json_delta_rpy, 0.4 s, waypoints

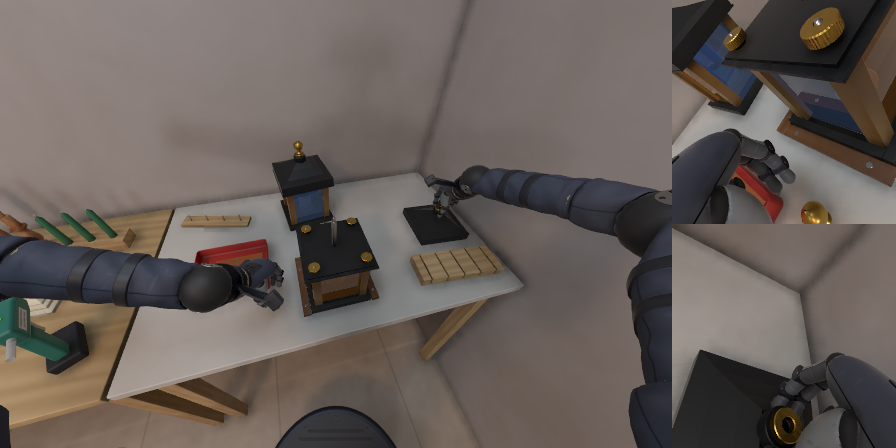R 717 -352 75, 1 0 -100, 98 -18 1, 29, tips 15 27 124, 24 70 125, 6 70 123, -9 40 60, -21 40 54. L 410 161 77, 0 0 -100, -97 26 0, 40, tips 15 -19 124, 24 -74 125, 6 -74 125, -10 -40 66, -21 -39 60. Base. Head 0 45. Camera 131 0 591, 71 0 -70, 0 -100 0

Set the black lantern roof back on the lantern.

{"right": {"position": {"x": -2.5, "y": 3.1, "z": 36.9}, "rotation": {"roll": 0.2, "pitch": 0.3, "yaw": 0.0}, "grip": 0.15, "thumb": {"thumb_x": 2.6, "thumb_y": 21.1, "thumb_z": -7.0}, "index": {"index_x": -1.4, "index_y": -10.6, "index_z": -2.7}, "middle": {"middle_x": 0.0, "middle_y": -6.5, "middle_z": -0.7}, "ring": {"ring_x": -0.5, "ring_y": 0.5, "ring_z": -2.6}, "little": {"little_x": -0.1, "little_y": 1.1, "little_z": -2.7}}, "left": {"position": {"x": 0.3, "y": -0.1, "z": -0.1}, "thumb": {"thumb_x": 0.2, "thumb_y": -0.3, "thumb_z": 0.0}, "ring": {"ring_x": -0.1, "ring_y": -0.2, "ring_z": -0.1}, "little": {"little_x": 0.3, "little_y": 0.1, "little_z": 0.0}}, "head": {"pan": 0.0, "tilt": 0.1}}
